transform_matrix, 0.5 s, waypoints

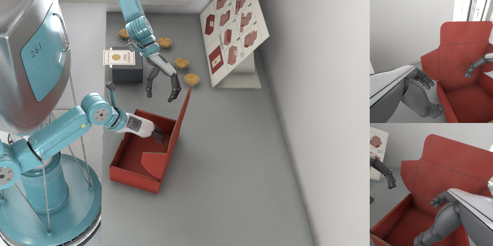R 406 -9 899, 5 40 -91, 99 -10 1, 84, tips 15 -2 125, 21 96 125, 4 96 125. L 417 138 910, 2 -62 -79, -100 -2 -2, 52, tips 15 -13 125, 21 -81 125, 4 -81 125. Base. Camera 567 -756 1956, -4 61 -79, 97 20 11
right matrix: 0.086 0.995 0.054 0.406 0.910 -0.101 0.401 -0.009 0.405 0.015 -0.914 0.899; gripper: 0.084; thumb: 0.015 -0.002 0.125; index: 0.021 0.096 0.125; middle: 0.004 0.096 0.125
left matrix: 0.004 -1.000 0.023 0.417 -0.786 -0.017 -0.618 0.138 0.618 -0.016 -0.786 0.910; gripper: 0.052; thumb: 0.015 -0.013 0.125; index: 0.021 -0.081 0.125; middle: 0.004 -0.081 0.125
base: 0.000 0.000 0.000

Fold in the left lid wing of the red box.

right matrix: 0.072 0.997 0.021 0.418 0.962 -0.075 0.261 0.000 0.262 0.002 -0.965 0.801; middle: 0.004 0.097 0.125
left matrix: 0.044 -0.996 0.071 0.512 -0.608 -0.083 -0.790 0.187 0.793 -0.009 -0.609 0.907; gripper: 0.053
base: 0.000 0.000 -0.001
